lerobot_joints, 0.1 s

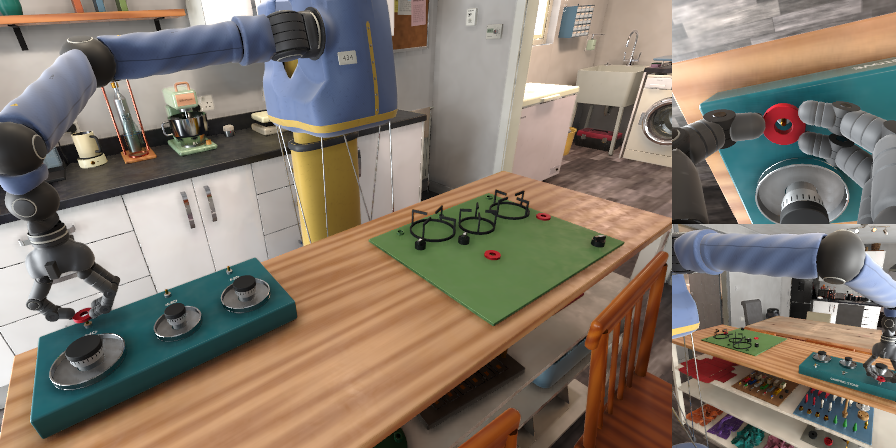R joints 105 93 -120 75 -74 2 -2, 460 -982 82, 0 -3 -100, 26 96 -3, 29, tips 0 -28 159, 15 22 160, -15 24 160. Torso joints 828. Base. Camera 1282 -838 584, -76 46 -47, 55 83 -7
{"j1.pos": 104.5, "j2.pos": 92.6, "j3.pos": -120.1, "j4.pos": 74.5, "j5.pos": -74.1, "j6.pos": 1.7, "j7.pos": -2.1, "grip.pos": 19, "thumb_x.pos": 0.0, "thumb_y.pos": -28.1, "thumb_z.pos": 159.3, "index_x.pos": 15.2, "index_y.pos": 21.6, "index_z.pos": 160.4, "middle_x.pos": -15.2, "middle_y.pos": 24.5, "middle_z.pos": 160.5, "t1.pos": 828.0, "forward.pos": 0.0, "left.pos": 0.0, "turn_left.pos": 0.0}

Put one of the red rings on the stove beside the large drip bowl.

{"j1.pos": 104.4, "j2.pos": 92.3, "j3.pos": -120.1, "j4.pos": 74.3, "j5.pos": -74.0, "j6.pos": 1.8, "j7.pos": -2.1, "grip.pos": 9, "thumb_x.pos": 0.0, "thumb_y.pos": -20.2, "thumb_z.pos": 155.4, "index_x.pos": 15.2, "index_y.pos": 15.6, "index_z.pos": 157.5, "middle_x.pos": -15.2, "middle_y.pos": 17.5, "middle_z.pos": 157.6, "t1.pos": 828.0, "forward.pos": 0.0, "left.pos": 0.0, "turn_left.pos": 0.0}
